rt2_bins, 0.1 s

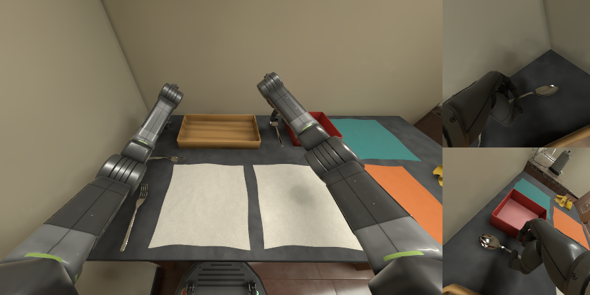R 666 -274 65, 17 0 -99, 0 -100 0, 14, tips 17 27 107, 17 68 107, 6 44 74, -10 40 66, -21 39 60. L 650 285 32, 11 0 -99, -6 -100 -1, 0, tips 18 -36 106, 20 -53 109, 6 -45 63, -10 -43 56, -22 -42 51. Base. Head 0 43. Camera 112 0 488, 68 0 -73, 0 -100 0

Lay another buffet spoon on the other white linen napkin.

0 128 128 122 128 128 128 218 128 128 128 128 128 128 128 128 128 128 128 128 128 128 128 128 128 128 128 128 128 255 128 128 128 128 128 128 128 128 128 128 128 128 128 128 128 128 128 128 128 128
